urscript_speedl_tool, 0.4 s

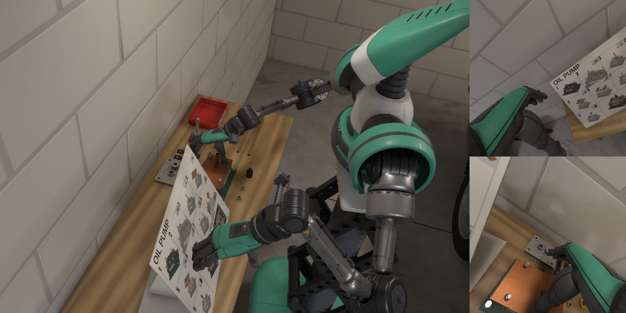R 22 1034 1117, -4 99 -10, -96 -1 27, 96, tips 15 -13 123, 21 105 124, 4 106 125, -13 107 122, -27 104 102. L 68 790 554, 0 100 0, 100 0 -9, 96, tips 15 12 123, 21 -106 124, 4 -106 125, -13 -107 122, -28 -104 102. Base. Camera 1132, 7 67 74, 99 -11 0

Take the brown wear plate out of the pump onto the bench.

speedl(in_tool([-0.008, -0.046, 0.033, 0.00, 0.04, 0.00]), a=5) # right
rq_move(0) # right
set_thumb([0.000, 0.000, 0.000]) # right
set_index([0.000, 0.000, 0.000]) # right
set_middle([0.000, 0.000, 0.000]) # right
set_ring([0.000, 0.000, 0.000]) # right
set_little([0.000, 0.000, 0.000]) # right
speedl(in_tool([0.000, 0.000, 0.000, 0.00, 0.00, 0.00]), a=5) # left
rq_move(0) # left
set_thumb([0.000, 0.000, 0.000]) # left
set_index([0.000, 0.000, 0.000]) # left
set_middle([0.000, 0.000, 0.000]) # left
set_ring([0.000, 0.000, 0.000]) # left
set_little([0.000, 0.000, 0.000]) # left
set_base([0.000, 0.000, 0.000])
